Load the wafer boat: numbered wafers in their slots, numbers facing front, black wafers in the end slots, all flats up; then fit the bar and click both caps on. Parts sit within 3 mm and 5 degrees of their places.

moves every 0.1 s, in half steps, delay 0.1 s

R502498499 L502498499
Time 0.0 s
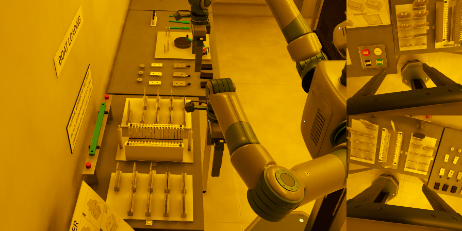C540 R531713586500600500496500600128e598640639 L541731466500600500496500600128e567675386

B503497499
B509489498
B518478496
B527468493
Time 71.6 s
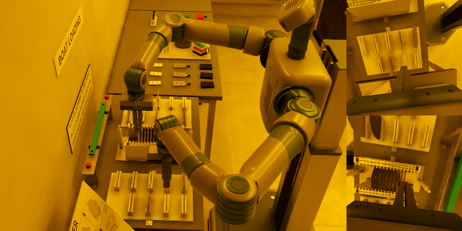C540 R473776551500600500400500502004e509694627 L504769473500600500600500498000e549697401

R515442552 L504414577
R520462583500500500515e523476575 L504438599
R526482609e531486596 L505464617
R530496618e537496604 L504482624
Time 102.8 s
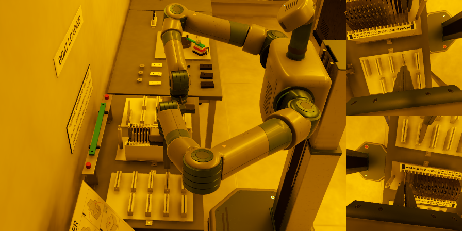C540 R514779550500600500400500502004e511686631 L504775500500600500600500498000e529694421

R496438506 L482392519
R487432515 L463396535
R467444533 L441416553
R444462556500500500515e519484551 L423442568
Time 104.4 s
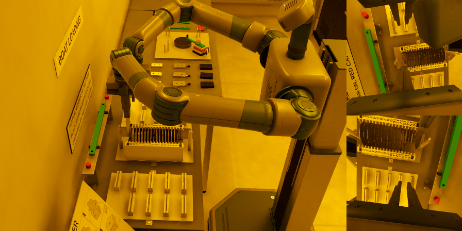C540 R466768593501600500400501502019e520686657 L463757550502600500600498498000e507685476

R453524541 L502538504
R470528527 L504522498
R486524513
R495516504
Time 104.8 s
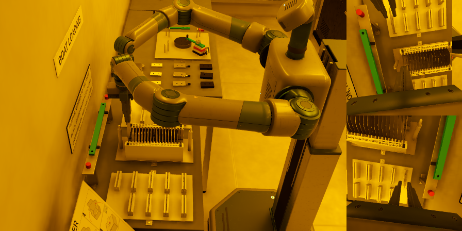C540 R458773601501600500400501502019e520690658 L463764551503600500600497498000e506689479

hold
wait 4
L501498497
R502496495 L502498495
hold
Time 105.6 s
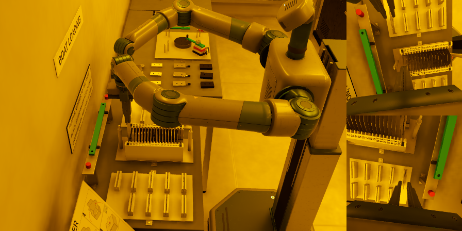C540 R457774601500600500400500502019e520692658 L463764551503600500600497498000e506689479

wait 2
R504498498
hold
R504504498 L504508498
R502520499 L504534498
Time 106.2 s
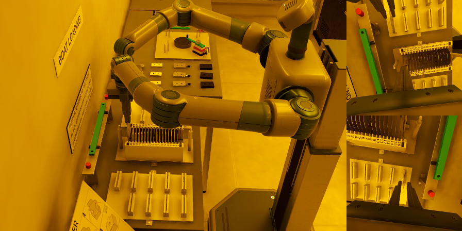C540 R458774600500600500400500502019e519692657 L463764551503600500600497498000e506689478

R502532499 L504558498
R502532499e494516492 L504566498
R502522499500500500492 L504560498
L504544498500500504500
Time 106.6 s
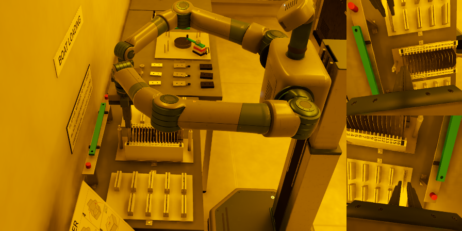C540 R457779600500600500400500502019e519694657 L463773551503600500600497498000e505694478

R503502497 L505530498501500506500
hold
L504504498
hold
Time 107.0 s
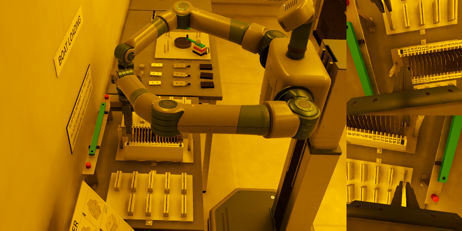C540 R458781600500600500400500502011e519695657 L463779551500600500600500498000e505698477

R502498499500500500489
hold
L501502497
hold
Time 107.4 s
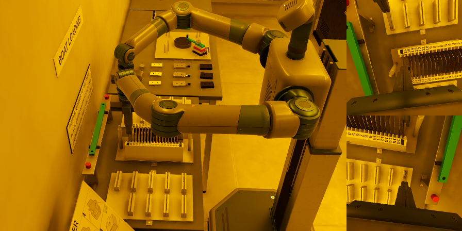C540 R457781600500600500400500502000e519695657 L463779551500600500600500498000e505698477

L501502497500500500510
L503502497500500500507
hold
L504498498
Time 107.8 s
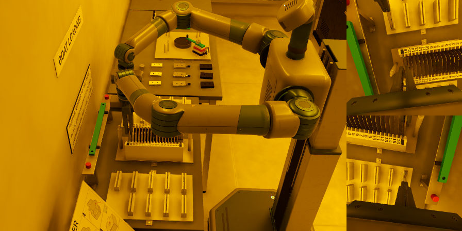C540 R457781600500600500400500502000e519695657 L463780551500600500600500498004e505698477

R504488498
R504466498 L502494499
R504436498 L502486499e501488506
R505410496 L504468498e501478506
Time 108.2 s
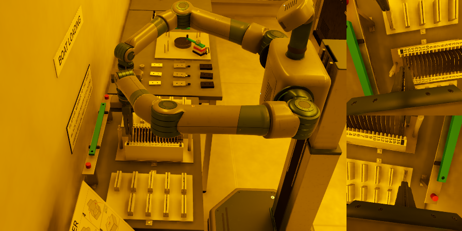C540 R457779600500600500400500502000e519694657 L463780550500600500600500498004e505698477

R516394491 L502448499
R535390480 L502432499
R559400466e515444504 L486428498
R581424452e515450504 L454434501
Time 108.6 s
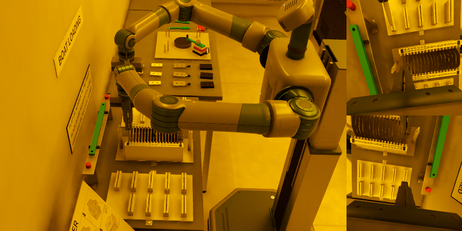C540 R460762599500600500400500502000e521685658 L463772551500600500600500498004e506693477

R601452441500500500500e513462505 L423454500501500502538
R609478435e509472500 L398474503500498504500
R614492432500500500500 L389492502500498509500
R616498432 L395506502500498513500
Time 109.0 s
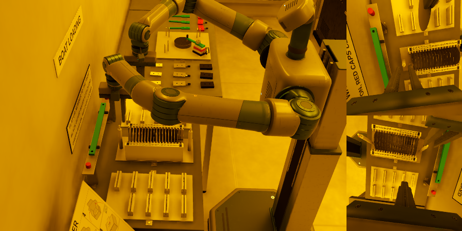C540 R476751590499600500400499502000e524676660 L451763551500600500600500498041e506690485

R618498431 L411514499499498518500
R617498429e491478471 L434524499500498520500
R616500427 L457526498499500518500
R613500424500500500500 L477522497500500515500
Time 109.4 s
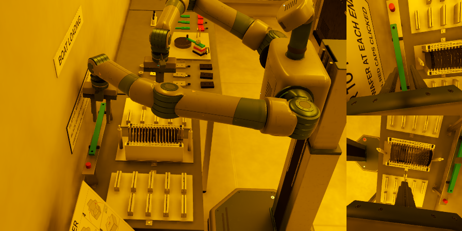C540 R497751578499600500400499502000e524672657 L434765551492600500600508500042e505694496

R603502418 L490514498501500511500
R580502402
R554512396e463494400
R527534406e462512407 L504500498501500502500
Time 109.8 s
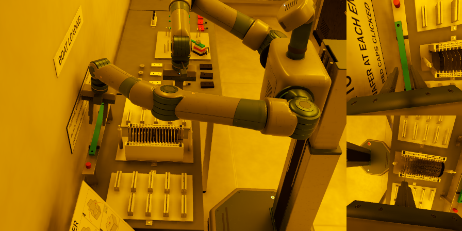C540 R515751564498600501400498502000e521668646 L431768551485599500599515500042e505696495

R510554431e468528429
R502558462498500501500
R501548484 L503498501
R503532497
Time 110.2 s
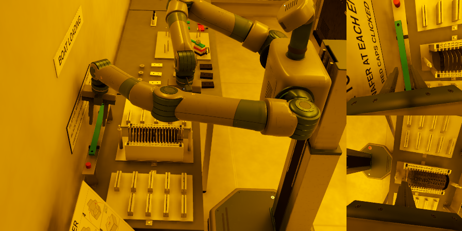C540 R518759550498600501400498502000e515670631 L431769551484599500599516500042e505696494

R504518498
hold
hold
hold
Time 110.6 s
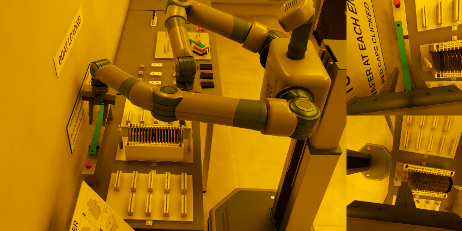C540 R518764549498600500400498502000e514673630 L431768551484599500599516500042e505696494

hold
hold
R503498501
R503500501
R501500502
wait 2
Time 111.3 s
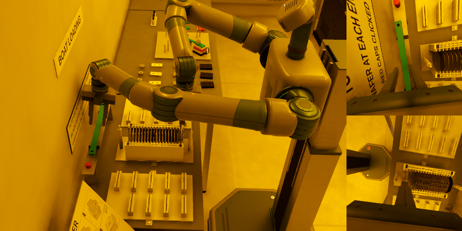C540 R518764550498600500400498502000e514673631 L431769551484599500599516500042e505696494

hold
R502524499 L502514499
R502552499 L502530499
R502568499 L502534499e501518511
R500564500 L502524499e501510511
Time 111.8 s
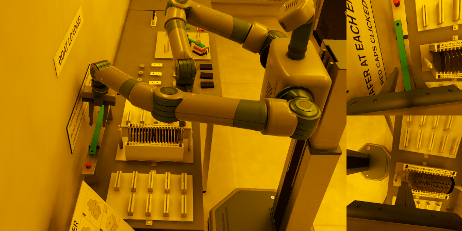C540 R518768550498600500400498502000e513676630 L431771551484599500599516500042e505698494

R502550499499500498500 L504512498e500508509
R503536501500500496500
R503520501
hold
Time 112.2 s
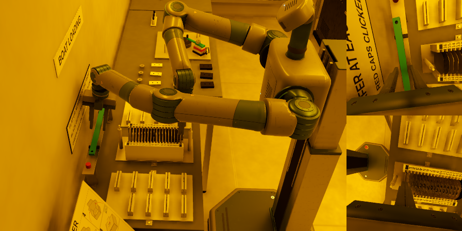C540 R517778550499600500400499502000e511683629 L430775551484599500599516500042e505698494

hold
L504498498500498500460
L504498498500498500460
L502498499500500500462
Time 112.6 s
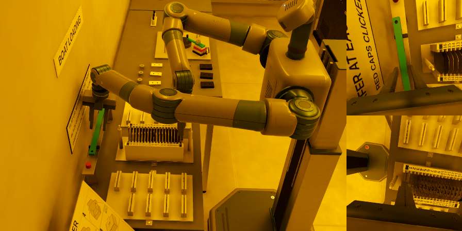C540 R517779550500600500400500502000e511684629 L431775551484599500599516500038e505698494

hold
hold
L504498500
R503502501500500500510 L504496500
R503502501500500500507 L504488500
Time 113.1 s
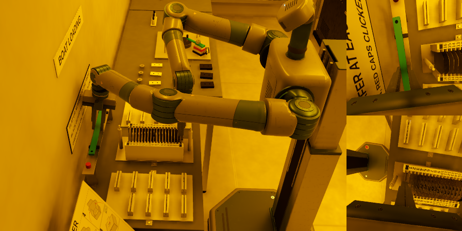C540 R517779550500600500400500502000e511684629 L430775551484599500599516500022e505699495

R500500500 L504478498
R500496500 L502464499
R502490499 L505452498500498500500
R504472498 L517442499500488500500
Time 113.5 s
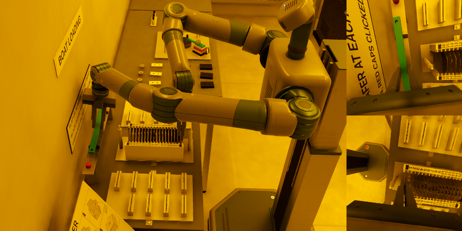C540 R517780550500600500400500502004e511684629 L431772551484599500599516500022e505697494

R504454498 L532442498500478500500
R503436501 L550452499500466500500
R501426511e516454521 L562466496500460500500e504464474
R496432539e524458548 L571482496500458500500
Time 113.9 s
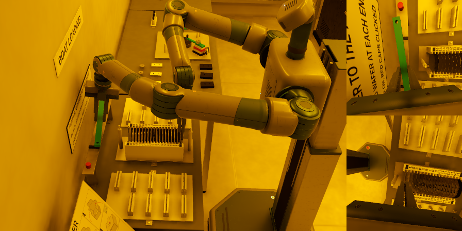C540 R517773550500600500400500502004e512680630 L435762551484599498598516512022e505691491

R489446573500502500532e532472580 L573492497500458500500
R485470601500510500500e539490605 L576496498499458498500
R483486616500522500500e546502620 L574498499499456498500
R483496622500530500500e552510619 L574498499499456498500
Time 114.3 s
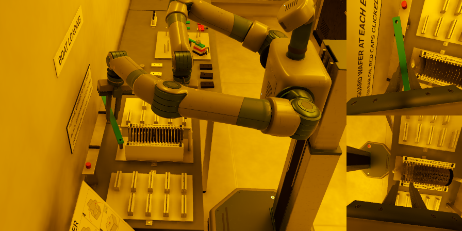C540 R515763561499600500400499504036e517674643 L448760551484599494591517537022e506684485

R481498623500536500500e559510614 L573498497501456497500
R481500621501540502500 L575498496501458497500
R478500620499540503500 L574498495500458500500
R473498618499540503500 L574498495500458500500
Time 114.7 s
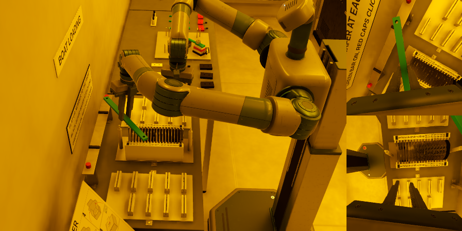C540 R511763583499600499403500525036e528675665 L461760551487599490578516561022e507681482

R463498616499540503500 L574498495500456500500
R444498605501540502500e552516562 L573498497501456497500e503486497
R425498591501540502500e535512539 L573500495501456497500
R405498572501540502500e509508511 L573504495499458498500
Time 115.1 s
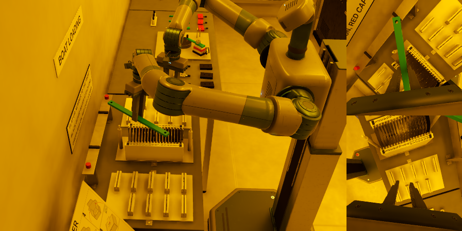C540 R504763604497600498412499548036e540679682 L474760550490599487558516580022e508678480

R392498552501540502500e487510491 L572510494499458498500
R384498531501540502500e466506469 L562516496500458500500
R379498514499540503500e452506454 L548524495502456499500
R376498502500540504500e446504444 L531526497502456499500
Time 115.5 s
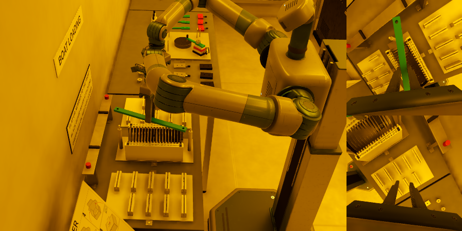C540 R486763616497600498427499569036e540680682 L486762550494599485535516592022e509676479

R376498493500540504500e438508432 L519526498501458497500
R376498484500540504500e434510423 L509518500500464500500
R377498477500540504500e431514413 L504512498500470500500
R378498468500540504500e430514400
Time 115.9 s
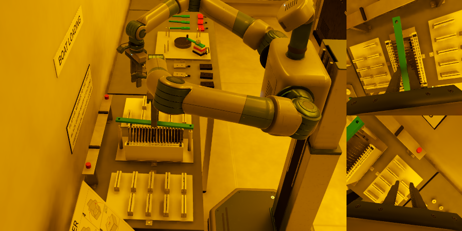C540 R463763616496600498447499585036e531681671 L490767550499599484510516598022e508678480

R382498459500540504500 L503500497500492500500
R394504456500540504500
R410512457498540505500
R437524467498540505500
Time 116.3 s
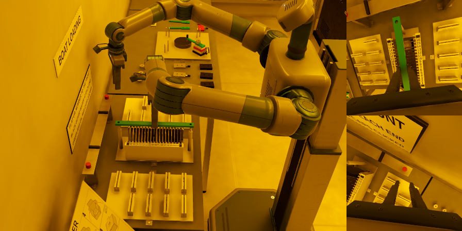C540 R441763610495600499470499595036e519684654 L490768550500599484502516599022e508678481

R461530478500538504500
R483526486500534504500
R494518492499528503500
R500508496499518503500
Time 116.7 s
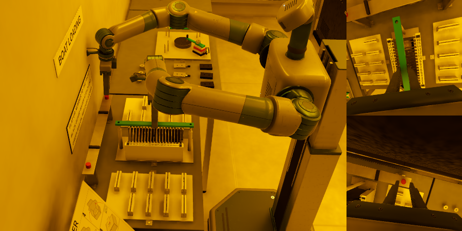C540 R432768607493600500494500600036e514689644 L490768550500599484502516599022e508678481

R503502497
hold
hold
hold
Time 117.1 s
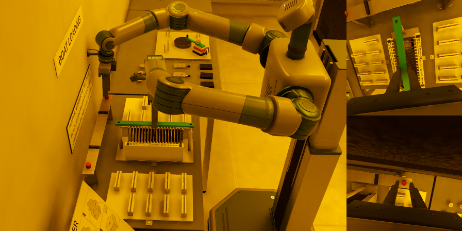C540 R432769606492600500502500600036e514690644 L490768550500599484502516599022e508678481

hold
R503496497
hold
R503496497
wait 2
R504514498 L504502498
R501530497e494518487 L504508500
R502534499 L504514500
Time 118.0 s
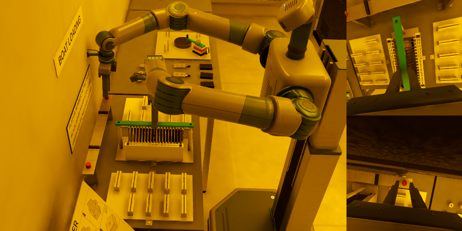C540 R432771606492600500502500600036e514690644 L490768550500599484502516599022e508678481

R501524497 L504518498
R504512498 L503522497
R504504498500500500464 L504526498
L502522499
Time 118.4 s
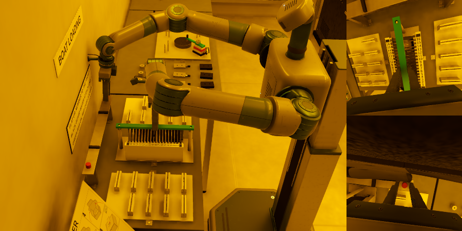C540 R432775606492600500502500600031e513692643 L491772550500599484502516599022e508680481

L502514499
hold
R502496499 L502500499501500502510
R502482499
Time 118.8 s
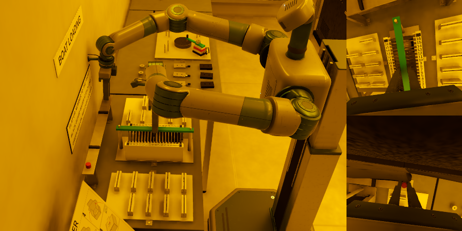C540 R432775606492600500502500600019e513692643 L491775550499599484502516599022e507682481

R504464498 L501496497
R509442496 L503478497
R519432489 L500458496
R543436474e511456510 L490440487
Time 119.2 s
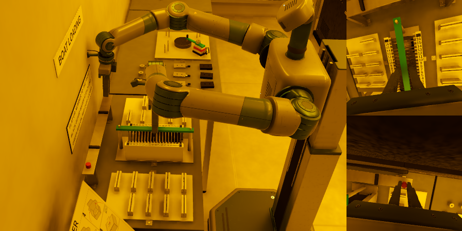C540 R432769606492600500502500600019e514690644 L490773550499599484502516599032e507682481

R569452458 L472434473502500499504
R588474447 L448450449
R595488443 L427470432e506496455
R596498441 L416488422
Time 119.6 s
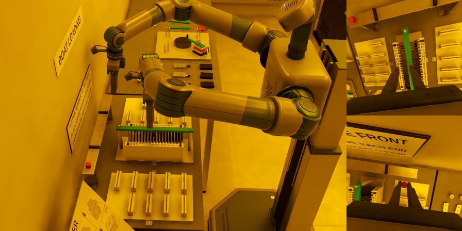C540 R444761598491600500502500600019e517681648 L484763544499599485502515599036e509677476

R597498443e513476514 L411496420503500501500
R597500443e510478507 L411500422504500505500
R599498442e507478501 L411500422507500506500
R599498442e505482496 L411498422507500506500
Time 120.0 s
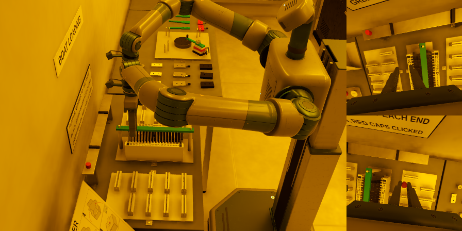C540 R461761588491600500502500600019e521676652 L468763530499599487502513599036e510679467

R599498442e503482492 L411498422507500506500
R597498443e499486487 L411498422
R597498443e496484482 L410498423505500506500
R597498443e495480476 L410498424507500506500
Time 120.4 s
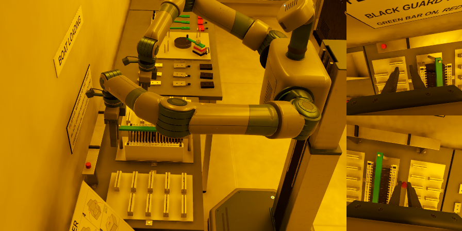C540 R479761578491600500502500600019e522671652 L451763516497600491501509600036e511682460

R597500443 L413500425507500506500
R597498443 L422508430507500506500
R595498443 L431516441505500506500
R596498445 L451524461505500506500
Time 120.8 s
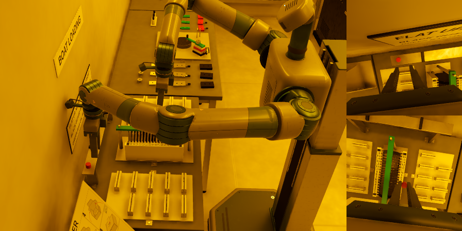C540 R496761568491600500502500600019e521667647 L436763502495600496501504600036e510687458

R598500444 L469528477505502506500
R598500444e488480440 L486524489504502505500
R596500445 L496516495504500505500
R587506449 L500506500
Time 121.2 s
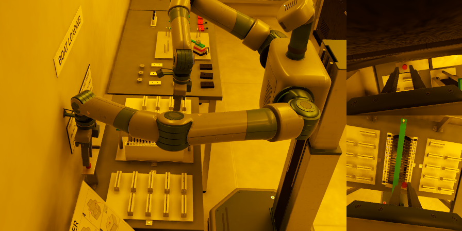C540 R513761558491600500502500600019e519664638 L430769498492600499502501600036e510692457

R575514457
R555522471
R537526481
R522522490
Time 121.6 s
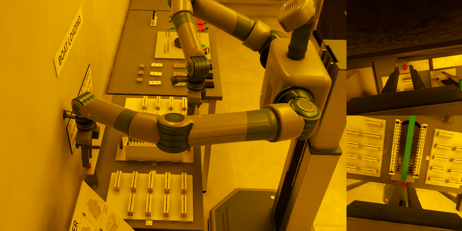C540 R526764550492600500502500600019e517662627 L430769497491600500502500600036e510693456

R511514495
R504506500
hold
hold
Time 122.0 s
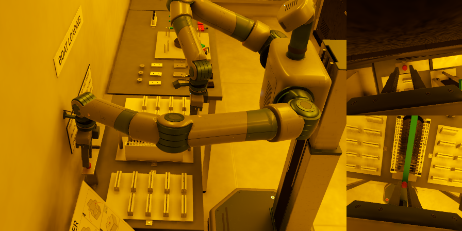C540 R528767549492600500502500600019e516664624 L430769498491600500502500600036e510693456

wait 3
R502500504 L503498503
L504498505
R502500504
hold
hold
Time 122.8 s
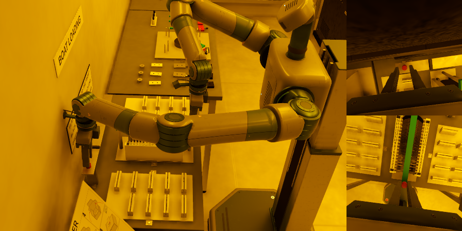C540 R527767550492600500502500600019e516664624 L430769498491600500502500600036e510693456

hold
R503502501
R503508501
R503512501
R501516502
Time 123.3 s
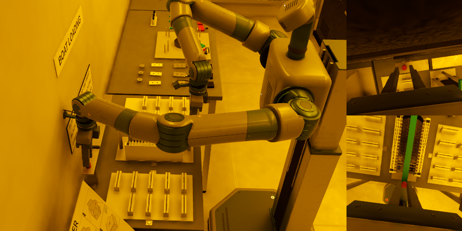C540 R527768550492600500502500600019e516664624 L430769498491600500502500600036e510693456

R501520502
R503522501
R503522501
R503526501
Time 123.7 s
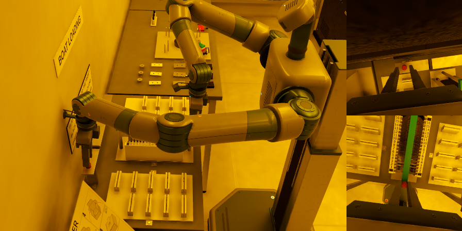C540 R527771550491600500502500600019e515667624 L430769498491600500502500600036e510693456

R503526501
R503522501
hold
R503520501500500500500
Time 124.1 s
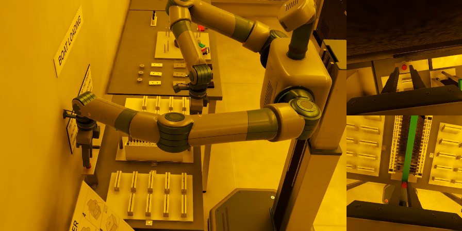C540 R527772550491600500502500600019e514668623 L430769498491600500502500600036e510693456

hold
hold
R503510501
R503502501
R503498501
